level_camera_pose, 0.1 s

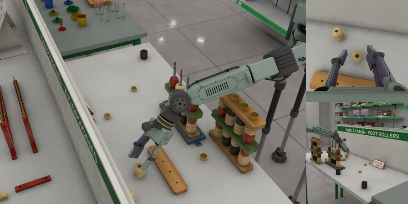R -41 942 812, -53 77 -37, -57 0 82, 55. Base. Camera 1021, 0 64 77, 100 0 0
R490736453447577463443500582055 B500500500

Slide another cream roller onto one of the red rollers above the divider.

R490737453447577463443500582055
